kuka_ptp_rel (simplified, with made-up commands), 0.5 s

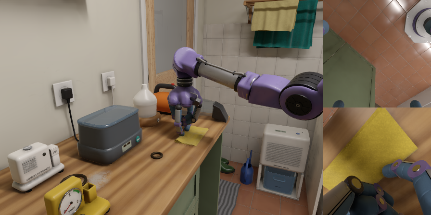R joints 50 25 51 64 -130 31, 694 -535 19, -1 0 -100, 100 0 -1, 0, tips 0 20 146, 26 -1 178, 0 -23 109, -26 -1 178. L joints -6 133 120 -76 76 -87, 444 406 245, 0 0 -100, 0 -100 0, 195, tips 0 110 179, 110 0 179, 0 -110 179, -110 0 179. Camera 389 250 379, 44 -85 -30, -89 -45 -2

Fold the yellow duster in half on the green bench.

R: PTP_REL {A1 -2.47, A2 1.52, A3 5.23, A4 5.45, A5 -4.97, A6 4.28}
R: SET_thumb({thumb_x 0.0, thumb_y 0.1, thumb_z 1.4})
L: PTP_REL {A1 0.09, A2 -0.07, A3 0.07, A4 -0.09, A5 0.07, A6 0.05}
